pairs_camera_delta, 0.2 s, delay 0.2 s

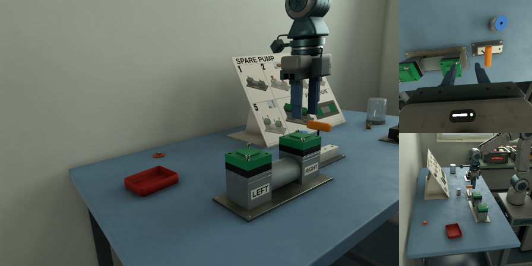R 235 -49 622, 7 96 26, 83 -20 52, 44. Base. Camera 275, -6 -96 -26

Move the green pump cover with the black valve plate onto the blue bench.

position x=+45 y=-8 z=+39 rotation rx=+0.4 ry=+0.5 rz=-0.2 | base forward=+0 left=+0 turn_left=+0.0
